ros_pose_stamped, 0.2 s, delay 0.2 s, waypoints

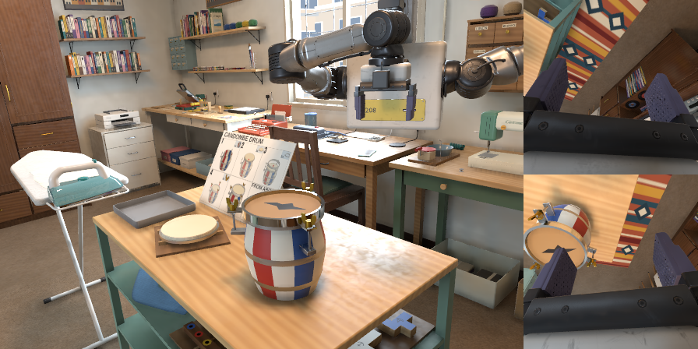R 552 56 401, 0 0 -100, 5 100 0, 94. L 292 427 374, 0 0 -100, 0 100 0, 94. Base. Camera 1433 201 536, -85 -44 -29, -44 89 -7
right_pose: {position: {x: 0.5525, y: 0.0565, z: 0.4007}, orientation: {x: -0.027, y: -1.000, z: 0.000, w: 0.000}}
right_gripper: {position: 0.0940}
left_pose: {position: {x: 0.2917, y: 0.4273, z: 0.3741}, orientation: {x: 0.000, y: 1.000, z: 0.001, w: 0.000}}
left_gripper: {position: 0.0940}
base: {forward: 0.0000, left: 0.0000, turn_left: 0.000}

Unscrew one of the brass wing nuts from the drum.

right_pose: {position: {x: 0.5767, y: 0.0053, z: 0.4062}, orientation: {x: -0.315, y: -0.949, z: 0.000, w: 0.000}}
right_gripper: {position: 0.0860}
left_pose: {position: {x: 0.2917, y: 0.4268, z: 0.3739}, orientation: {x: 0.000, y: 1.000, z: 0.001, w: 0.001}}
base: {forward: -0.0002, left: -0.0003, turn_left: 0.000}
